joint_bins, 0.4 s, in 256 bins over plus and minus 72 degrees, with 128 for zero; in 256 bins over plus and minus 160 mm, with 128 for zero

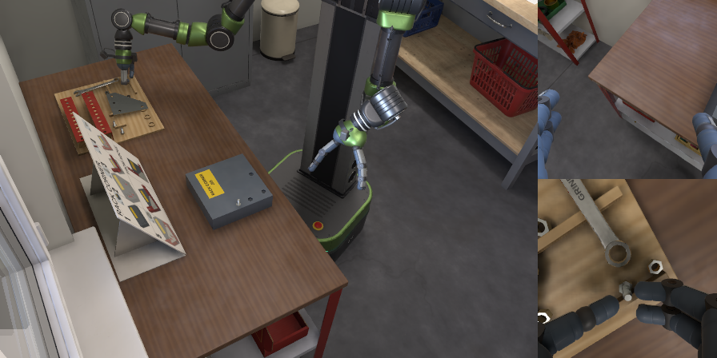R joints 51 24 79 34 -99 94, 457 -616 24, -6 -12 -99, -76 -63 12, 13, tips 0 -16 129, 12 15 131, -12 14 130. L joints 28 3 134 49 -108 80, 511 336 214, 62 16 -77, 12 -99 -11, 126, tips 0 75 145, 12 -74 147, -12 -74 147. Torso joints 619. Base. Camera 1387 736 1229, -54 -39 -74, -62 78 4

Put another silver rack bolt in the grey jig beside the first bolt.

128 128 128 128 128 128 15 128 132 128 128 124 128 128 124 128 128 128 128 128 128 128 255 128 128 128 128 128 128 128 128 128 128 128 128 128
